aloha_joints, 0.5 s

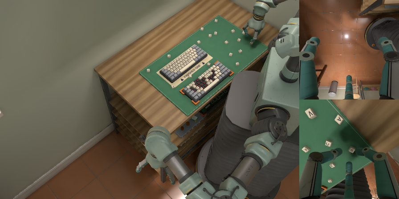R joints 45 118 -83 120 -105 60 1, 161 -570 60, 0 0 -100, -97 23 0, 38, tips 0 -27 146, 23 13 147, -23 13 146. L joints 120 74 -105 107 -122 125 -100, 402 433 245, 0 0 -100, 0 -100 0, 142, tips 0 82 147, 71 -41 147, -71 -41 147. Torso joints 342. Base. Camera 257 825 1386, 21 -50 -84, -94 -34 -4
[2.094, 1.284, -1.835, 1.870, -2.130, 2.189, -1.753, 1.00, 0.000, 0.082, 0.147, 0.071, -0.041, 0.147, -0.071, -0.041, 0.147, 0.791, 2.055, -1.452, 2.099, -1.831, 1.044, 0.015, 0.27, 0.000, -0.027, 0.146, 0.023, 0.013, 0.147, -0.023, 0.013, 0.146, 0.342, 0.000, 0.000, 0.000]

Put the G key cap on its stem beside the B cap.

[2.095, 1.284, -1.835, 1.870, -2.130, 2.189, -1.753, 1.00, 0.000, 0.082, 0.147, 0.071, -0.041, 0.147, -0.071, -0.041, 0.147, 0.789, 2.016, -1.515, 2.083, -1.866, 0.977, 0.066, 0.27, 0.000, -0.027, 0.146, 0.023, 0.014, 0.147, -0.023, 0.013, 0.146, 0.342, 0.000, 0.000, 0.000]
